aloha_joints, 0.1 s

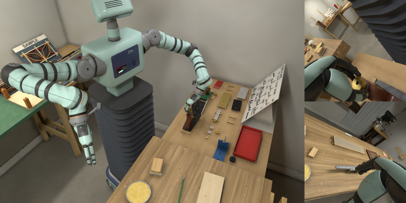R joints 30 114 -28 118 -121 73 -136, 397 -465 420, 0 0 -100, 87 -50 0, 81, tips 13 -10 103, 18 89 104, 3 90 105. L joints 29 60 -46 104 115 -73 -43, 356 216 141, 0 1 -100, 9 100 1, 29, tips 14 -19 105, 20 -60 105, 5 -60 105. Torso joints 432. Base. Camera 946 -677 1081, -55 54 -63, 72 69 -5
[0.498, 1.043, -0.801, 1.808, 2.005, -1.283, -0.751, 0.35, 0.014, -0.019, 0.105, 0.020, -0.060, 0.105, 0.005, -0.060, 0.105, 0.522, 1.987, -0.486, 2.056, -2.118, 1.272, -2.380, 1.00, 0.013, -0.010, 0.103, 0.018, 0.089, 0.104, 0.003, 0.090, 0.105, 0.432, 0.000, 0.000, 0.000]

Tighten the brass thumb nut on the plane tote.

[0.360, 1.095, -0.741, 1.973, 1.613, -1.004, -0.272, 0.40, 0.013, -0.017, 0.105, 0.020, -0.061, 0.105, 0.005, -0.061, 0.105, 0.522, 1.982, -0.484, 2.055, -2.124, 1.276, -2.382, 1.00, 0.013, -0.010, 0.103, 0.018, 0.089, 0.104, 0.003, 0.090, 0.105, 0.432, 0.000, 0.000, 0.000]
